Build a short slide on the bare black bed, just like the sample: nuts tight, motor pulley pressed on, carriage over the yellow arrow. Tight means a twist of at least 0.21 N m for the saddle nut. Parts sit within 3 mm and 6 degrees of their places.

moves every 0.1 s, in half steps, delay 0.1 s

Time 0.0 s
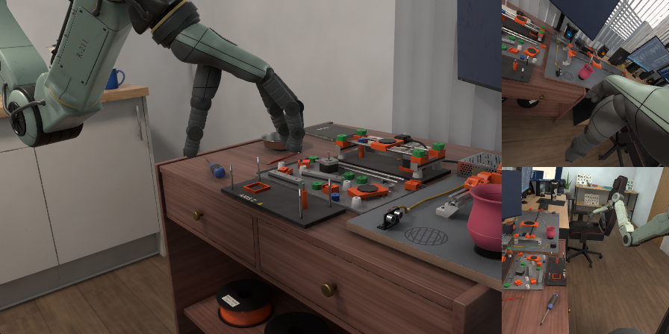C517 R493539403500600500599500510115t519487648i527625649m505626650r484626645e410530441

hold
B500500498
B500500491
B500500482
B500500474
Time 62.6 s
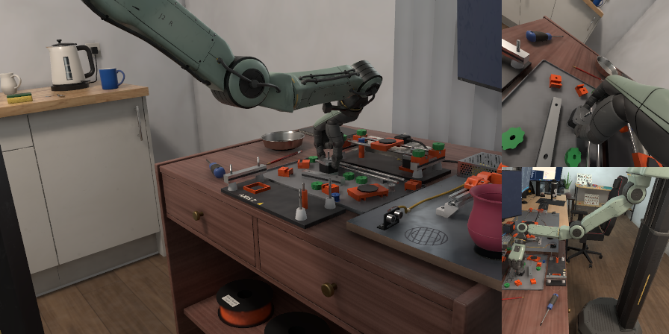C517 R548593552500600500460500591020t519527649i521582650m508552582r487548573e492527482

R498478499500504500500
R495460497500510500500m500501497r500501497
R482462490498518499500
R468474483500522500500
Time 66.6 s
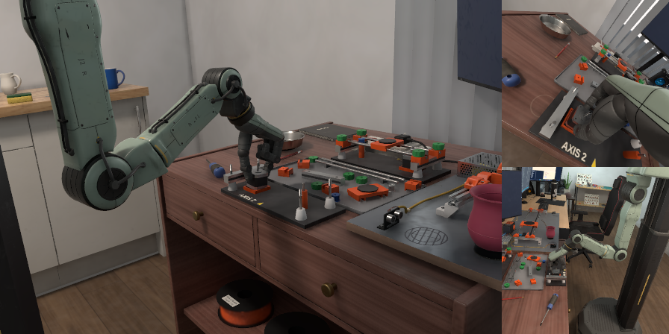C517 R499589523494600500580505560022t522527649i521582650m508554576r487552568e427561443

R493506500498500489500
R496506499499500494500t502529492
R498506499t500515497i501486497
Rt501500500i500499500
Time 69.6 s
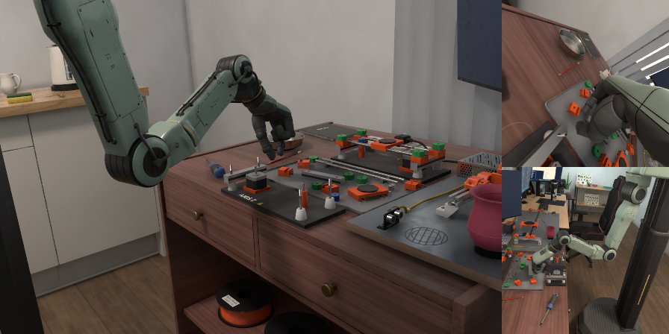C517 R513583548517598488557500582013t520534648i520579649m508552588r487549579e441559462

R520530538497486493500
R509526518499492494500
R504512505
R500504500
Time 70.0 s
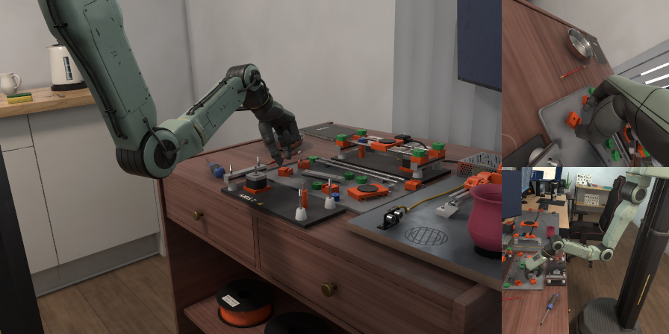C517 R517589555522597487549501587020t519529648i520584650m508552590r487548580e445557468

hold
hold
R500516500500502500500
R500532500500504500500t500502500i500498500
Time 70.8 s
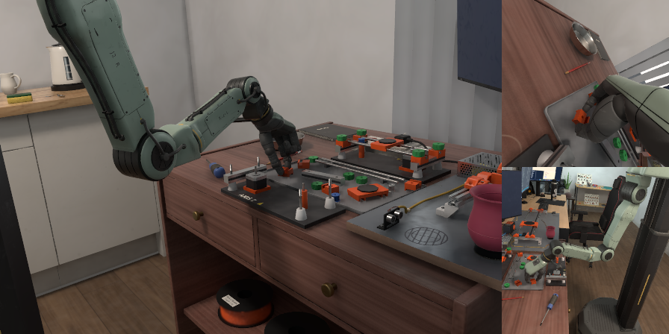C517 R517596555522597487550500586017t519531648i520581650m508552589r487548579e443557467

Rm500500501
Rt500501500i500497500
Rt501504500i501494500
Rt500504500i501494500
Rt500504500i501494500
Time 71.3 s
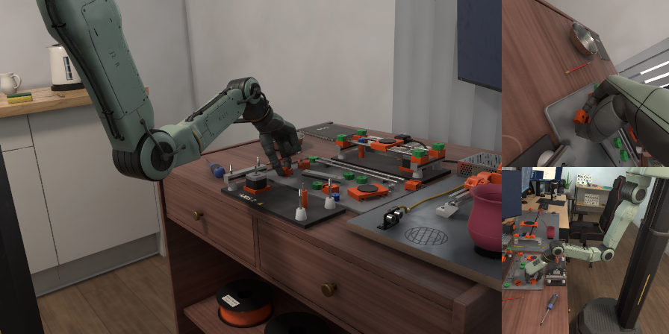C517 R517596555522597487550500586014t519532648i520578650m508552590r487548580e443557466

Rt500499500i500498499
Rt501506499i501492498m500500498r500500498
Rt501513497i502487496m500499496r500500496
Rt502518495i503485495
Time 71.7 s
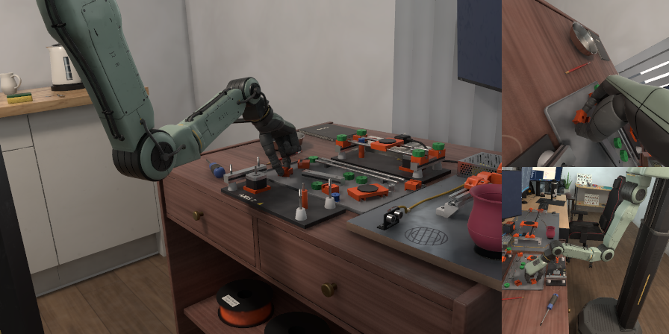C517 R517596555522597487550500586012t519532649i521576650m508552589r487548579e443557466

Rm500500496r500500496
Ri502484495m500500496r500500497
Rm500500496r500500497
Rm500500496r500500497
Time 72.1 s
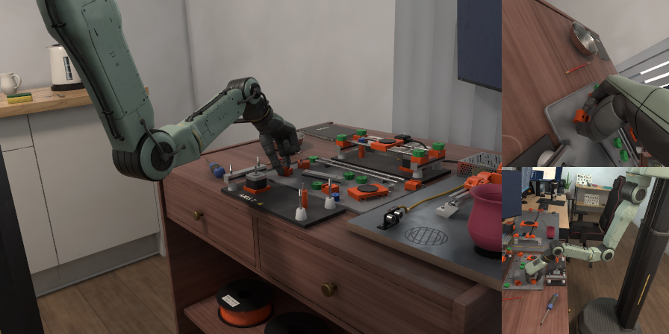C517 R517596555522597487550500586010t520534648i521576650m508552584r487549574e443557466

Rm500500496r500501497
R500498500
R500480500m500500497r500501497
R500458500
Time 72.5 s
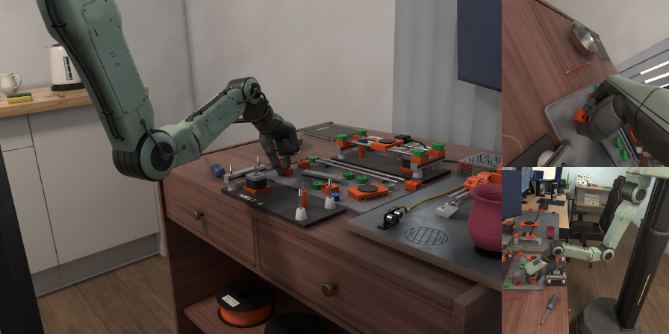C517 R517596555522597487550500586010t520534648i521576650m508552579r487549571e443557466

R500442500m500501498r500501497
R500434500
R495430497500492500500
R486434488499482502500m500502498r500501499
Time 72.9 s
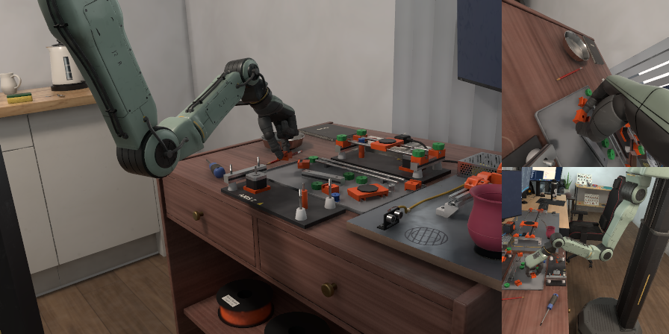C517 R517583555523597488550500587011t520534648i521576650m509553577r487550568e445556469

R465456469499466502500
R445480453500452500500
R434496444500444500500
R433500442499442502500
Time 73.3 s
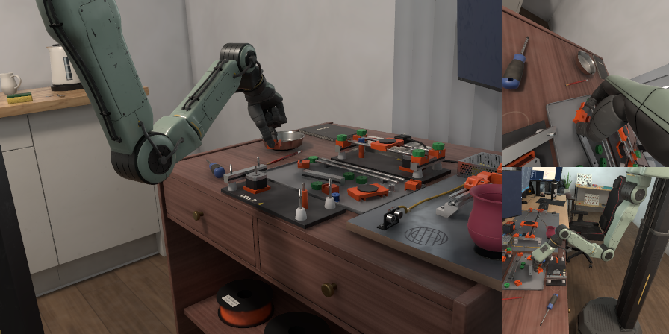C517 R508575548526596495523499597011t520534648i521576650m509554575r487551567e443558464

R436504445499440502500
R437504447499440502500
R437504447499440502500
R439504447499444502500
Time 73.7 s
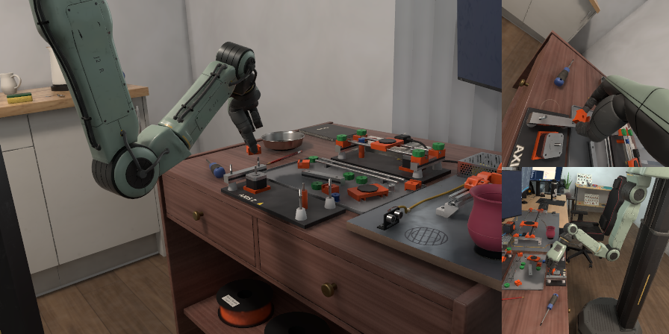C517 R494575537526596507478499598011t520534648i521576650m509554575r487551567e437560453

R450504456498454503500
R464502468498464503500
R474502478498474503500
R482502483499482502500
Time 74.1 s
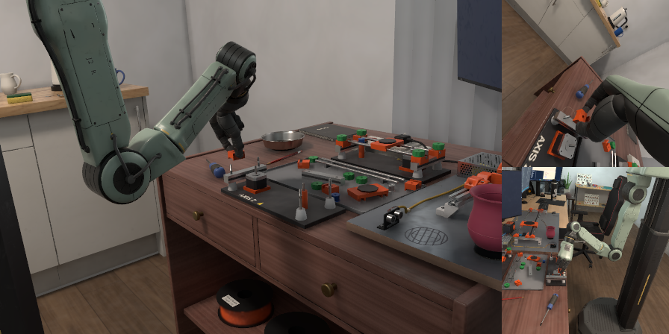C517 R484575528523596515448499585011t520534648i521576650m509554575r487551567e434561449

R490502490499490502500
hold
hold
hold
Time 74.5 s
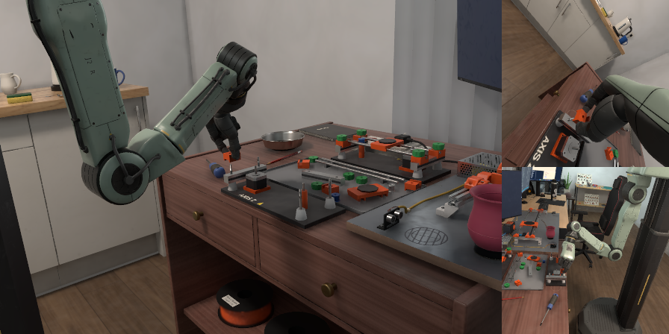C517 R482575527521596515443500582011t520534648i521576650m509554575r487551567e433561449

R499502502
R499506502
R502510501
R502512501
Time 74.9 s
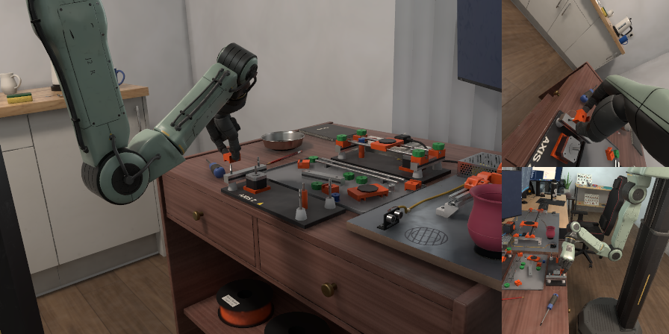C517 R482576527521597515443500582011t520534648i521576650m509554575r487551567e433561449

R500510500
R498510499
R500510500
R500510500
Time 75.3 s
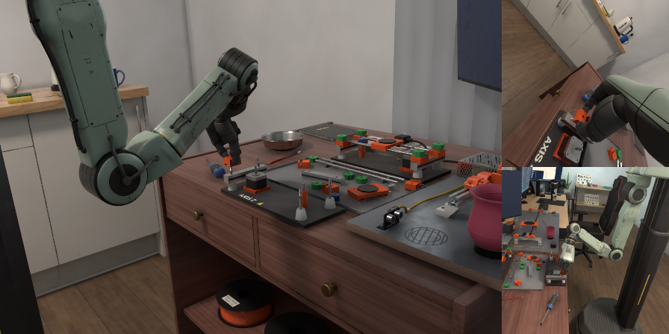C517 R482579527521597515443500582011t520534648i521576650m509554575r487551567e432561448

R500510500
R500510500
R500510500
R500510500
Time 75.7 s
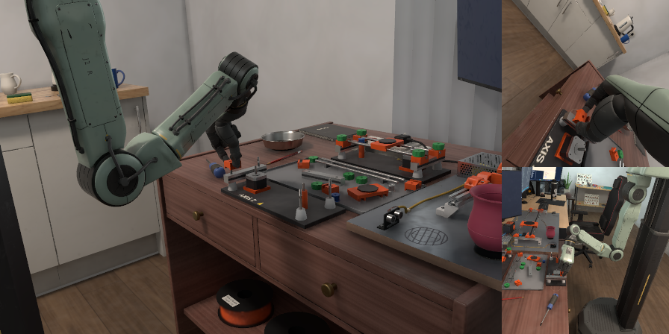C517 R482581527521597515443500582012t520534648i521576650m509554575r487551567e431561447

R500510500
R500510500
R500510500
R500510500
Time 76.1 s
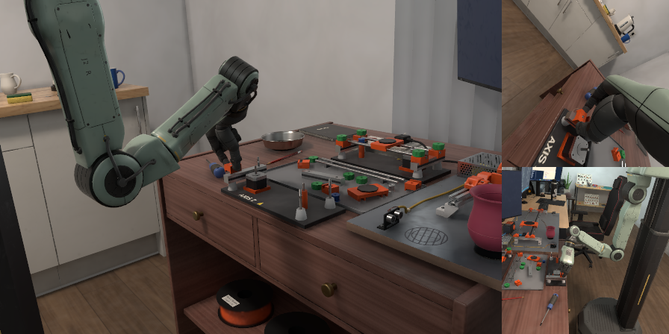C517 R482583527521597515443500582012t520534648i521576650m509554575r487551567e431561447

R500510500
R500510500
R500508500
hold
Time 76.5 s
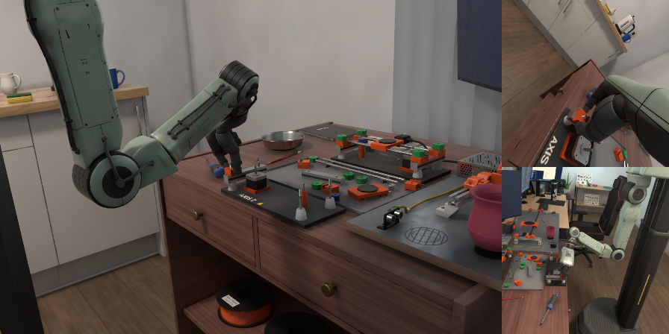C517 R482585527521597515443500582012t520534648i521576650m509554575r487551567e430561446

hold
Rt502512497i502488497
Rt501504499i501496499
Rt500499500i500501500
hold
Rt500499500
Ri500501500
Rt500497500i499503500
Rt500496500i499504500
Ri499502500
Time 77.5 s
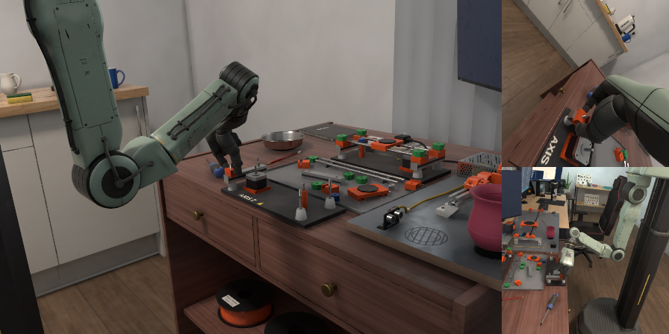C517 R482585527521597515443500582017t519531648i520579650m509554575r487551567e430561446

Rt500499500i500502500m500499506r500498505
Rt500501500i500502500m500497509r500499506
Rm499499510r500500508
Rm499500505r500499507
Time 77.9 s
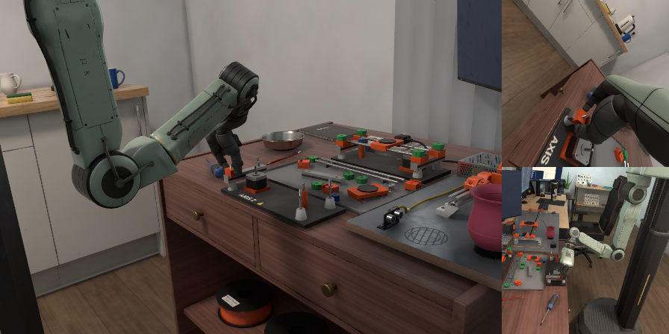C517 R482585527521597515443500582019t519529648i520582650m509552582r487550572e430561446

Rm499501504r500499506
Rm500500503r500498504
R500496500
R500478500m500500502
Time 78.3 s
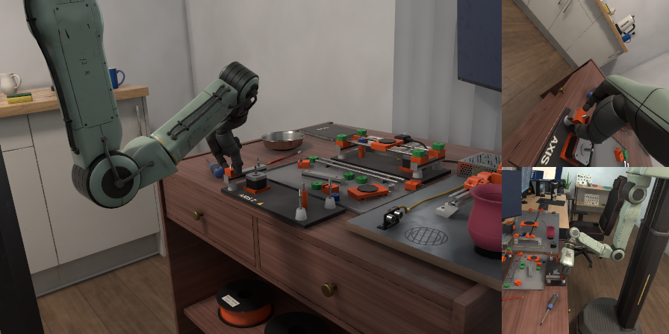C517 R482585527521597515443500582019t519530648i520583650m508552587r487549579e430561446

R502458501500502500500i500497500m500500502
R509444501501508503500
R521446505501516506500t501506499i501493498m500500499r500500499
R550472508500532510500t500502501i500499500m500500501r500500501
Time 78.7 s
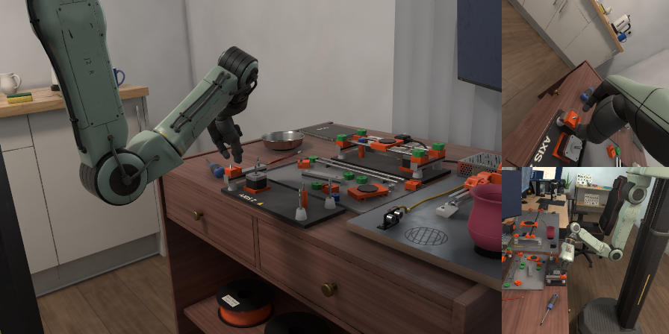C517 R483576527521597515446499584018t519530648i520581650m508552589r487548579e432561448

R578504509500544514500t500503500i500496499m500501500r500501500
R590520513500550517500t500506499i501492499m500500497r500501497
R590524513502554516500t500501500i500499500m500500501r499500500
R590526510502556516500t499498501i499504501m500500501r500499501
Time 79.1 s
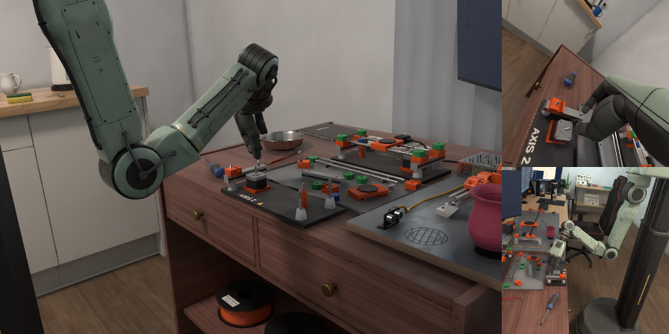C517 R499576529513599509478494597009t520536648i521574649m508553587r487549578e440560452

R590524510502556516500
R591526511502556516500t500498500
R591526511501556513500
R590526510501556513500
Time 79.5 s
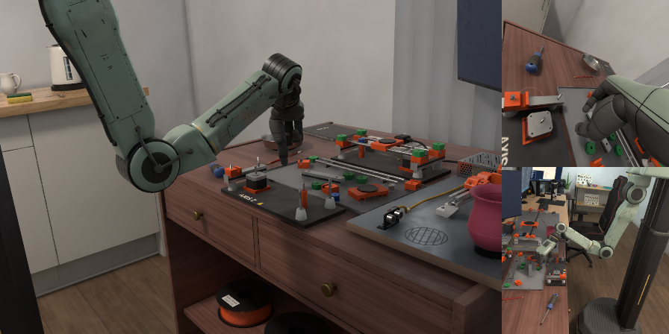C517 R519582532503600506520494598015t519532649i520580650m508553590r487548580e447558456

R586524508503554514500
R578522507501548513500
R566518506500542510500
R546514507501530506500
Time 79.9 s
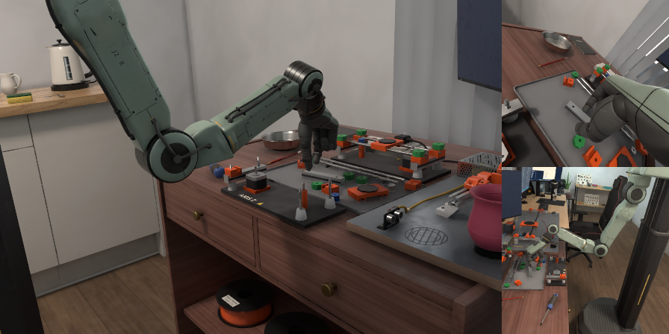C517 R536587533493600507556498583015t519533648i520580650m508553590r487548580e455556460

R528510505501518503500
R521506502501514503500
R521506502501512503500
R513504502500508500500
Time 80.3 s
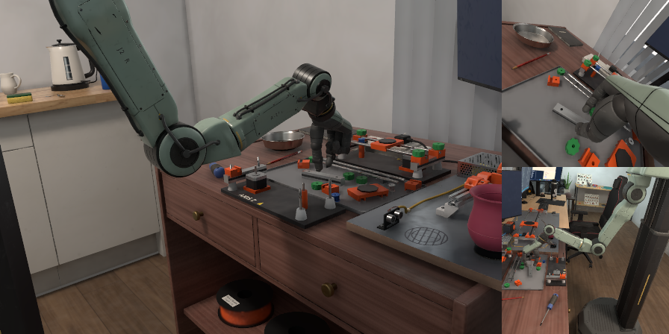C517 R543589534490599509568500574015t519533648i520580650m508553590r487548580e459554462

hold
hold
R498500499
hold
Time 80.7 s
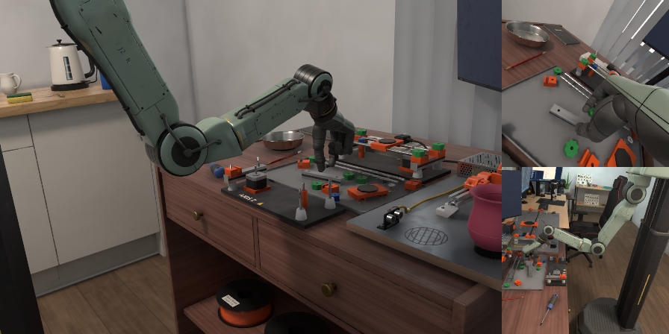C517 R544589535491599509569500572015t519533648i520580650m508553590r487548580e460554462

R500510500
R500526500
R499534502t500501500i500498500
R500532500t500505499i501494499m500500498r500501498
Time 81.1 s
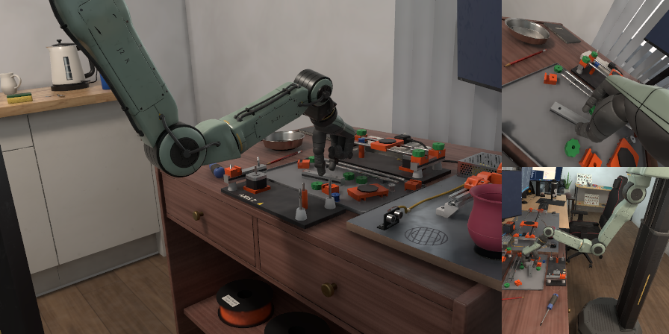C517 R544593534491599509569500572015t519533648i520580650m508553590r487548580e459554462

R500522500t500501500i500498500m500499500r500501500
Rt500504499i500496499m500500499r500500499
R500502500t500499501i500502501m500500501r500500501
Ri500499500
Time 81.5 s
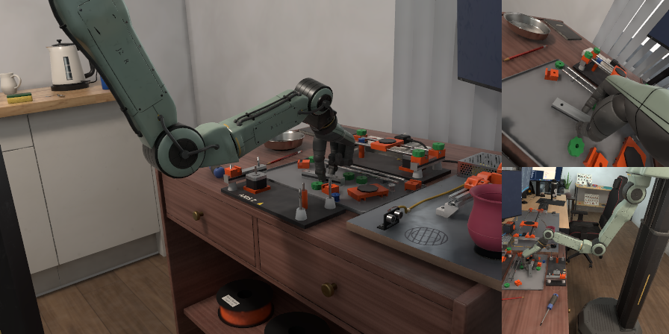C517 R544597535491599509569500572009t520536648i521576650m508552589r487549579e459554462

Rt500502501i500497501r500500501
Rt500505500i500494500
Rt500506500i501494500
Rt500501500i501495500
Rt501508498i502491497m500500499r500500499
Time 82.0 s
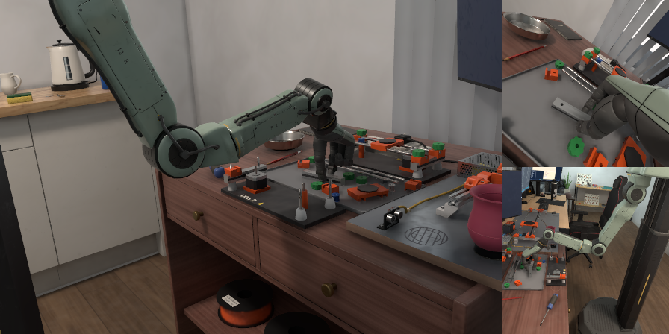C517 R544597535491599509569500572007t520537649i521573651m508552589r487549580e459554462

Rt502516495i503483494m500500496r500500496
Rt502523492i503478491
Ri503479492m500500496r500500496
Rt502523493i503478492m500500496r500500497
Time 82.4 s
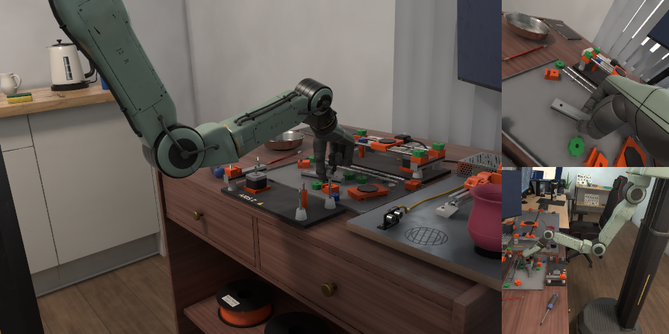C517 R544597535491599509569500572005t520538649i521571650m508553586r487549577e459554462

Rt503522493i504478492m500500496r500500497
Rm500500496r500500497
Rm500500496r500501497
R500498500
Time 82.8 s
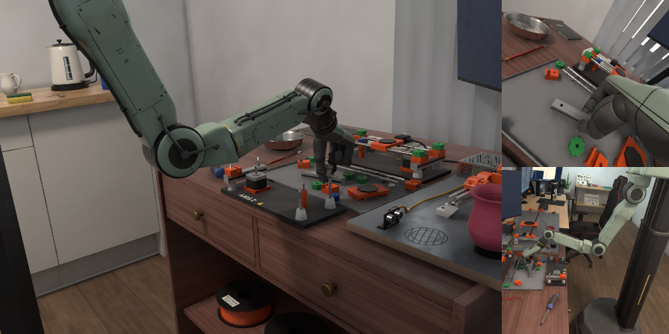C517 R544597535491599509569500572004t519539649i521572650m508553582r487549573e459554462

R500488500m500500497r500501497e502488501
R500472500m500501497r500501497e502472501
R500460500e502460501
R500458500e500458500
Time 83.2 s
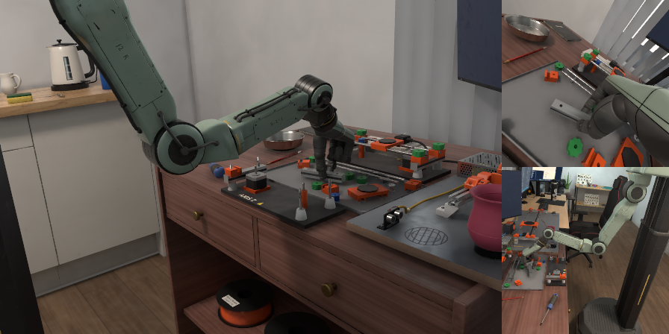C517 R544594535491599509569500572004t519539649i522571650m508553578r487550569e459552462

R500466500r500502499e500464500
R500482500e500480500
hold
hold
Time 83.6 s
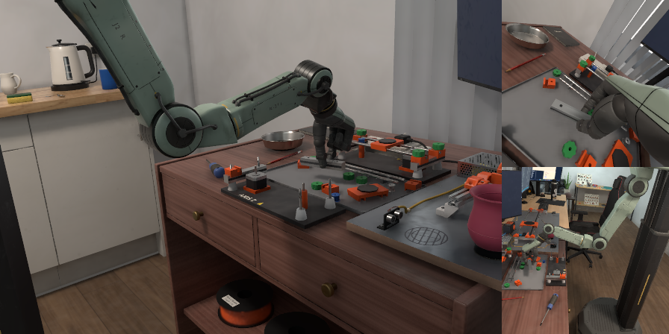C517 R544587535491599509569500572005t519539649i522571650m508554576r487552568e459544462

hold
hold
R495480489500510500500
R492464476500524500500
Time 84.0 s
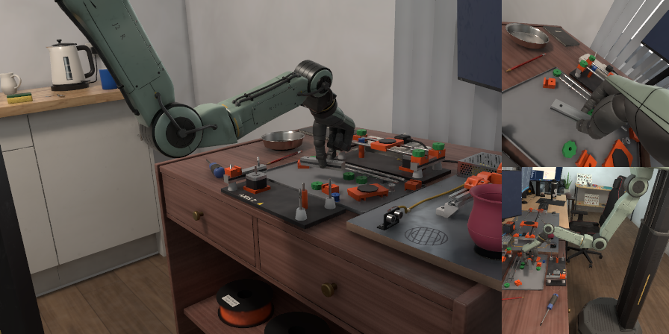C517 R544586534491599509570500571005t519539649i522571650m508554576r487552568e459544462

R486468457500540500500
R479482442499550502500
R478488437499556502500t504522493m500500499
R479490435500560500500
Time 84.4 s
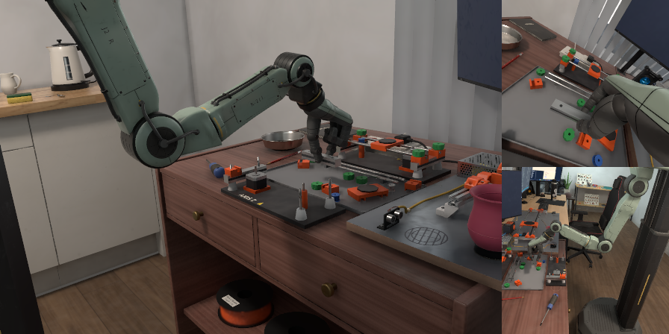C517 R541581524494599512589500546005t519539649i522571650m508554576r487552568e450548457

R479492435500560500500
R479490435499560502500
R479490435497560501500
R478490437497560501500
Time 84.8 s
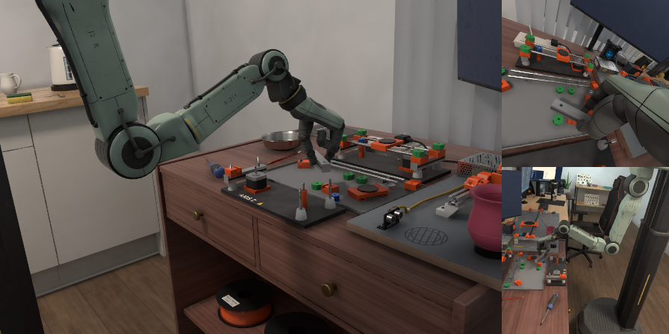C517 R536578510500599514600500502005t520539649i522571650m508554575r487552568e440550452

R478490437499560502500
R479490435498558503500
R479492435496558502500
R479492438497560501500
